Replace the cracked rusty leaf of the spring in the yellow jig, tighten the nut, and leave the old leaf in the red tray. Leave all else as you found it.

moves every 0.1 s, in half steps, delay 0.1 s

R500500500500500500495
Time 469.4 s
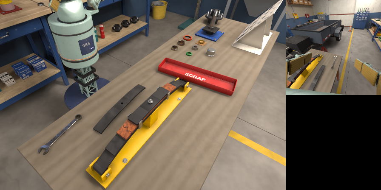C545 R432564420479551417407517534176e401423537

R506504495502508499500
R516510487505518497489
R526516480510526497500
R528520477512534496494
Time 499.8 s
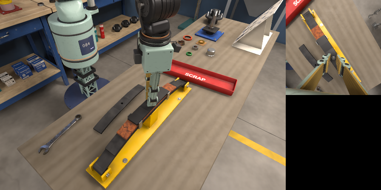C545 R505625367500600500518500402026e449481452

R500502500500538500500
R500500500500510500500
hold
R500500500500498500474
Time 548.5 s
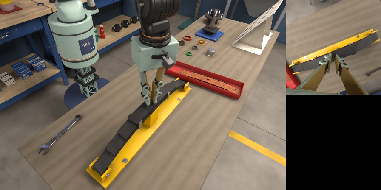C545 R505625367500600500406500466016e449482452

R500504500500580500500
R500504500500580500500
R500504500500580500500
R500504500500580500500
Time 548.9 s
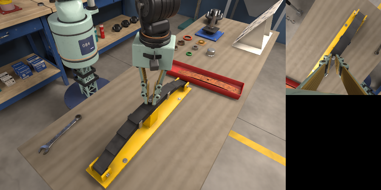C545 R505625367500600500403500526016e449482452

R500504500500580500500
R500504500500580500500
R500504500500580500500
R500504500500580500500
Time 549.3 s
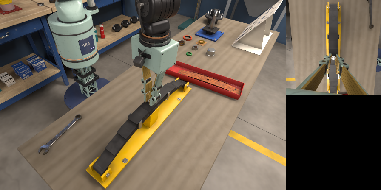C545 R505625367500600500436500577016e449482452

R500504500500580500500
R500504500500580500500
R500504500500580500500
R500504500500580500500
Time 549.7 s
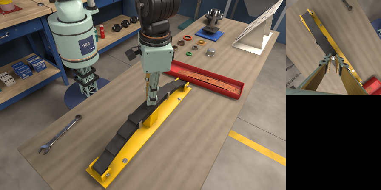C545 R505625366500600500485500599016e449482452

R500504500500580500500
R500504500500580500500
R500504500500580500500
R500504500500580500500
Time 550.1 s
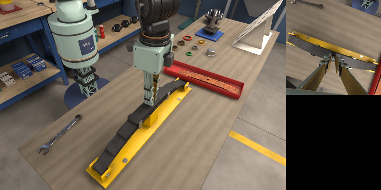C545 R505625366500600500551500586016e449482452

R500504500500580500500
R500504500500580500500
R500504500500580500500
R500504500500580500500
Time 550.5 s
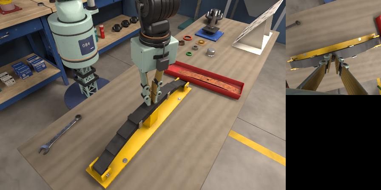C545 R505625366500600500592500540016e449482452

R500504500500580500500
R500504500500580500500
R500504500500580500500
R500504500500580500500
